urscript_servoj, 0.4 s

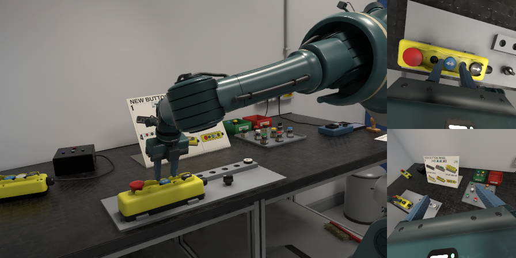R joints 24 73 13 136 -102 70 26, 428 -273 435, 82 35 -44, 39 -92 -1, 110. L joints 56 75 -70 103 -109 61 21, 471 395 107, 33 -5 -94, -15 -99 0, 39. Torso joints 439. Base. Camera -307 857 459, 78 -58 -24, -60 -79 -7
servoj([0.4126, 1.2697, 0.2304, 2.3818, -1.7772, 1.2179, 0.4604]) # right
rq_move(0) # right
servoj([0.9693, 1.3165, -1.2204, 1.8056, -1.8939, 1.0580, 0.3705]) # left
rq_move(165) # left
set_torso([0.439])
set_base([0.000, 0.000, 0.0000])

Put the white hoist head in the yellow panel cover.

servoj([0.4084, 1.2671, 0.2336, 2.3833, -1.7793, 1.2190, 0.4594]) # right
servoj([1.0455, 1.1107, -1.2354, 1.8440, -1.9667, 1.2701, 0.5660]) # left
rq_move(144) # left
set_base([0.000, 0.000, 0.0003])
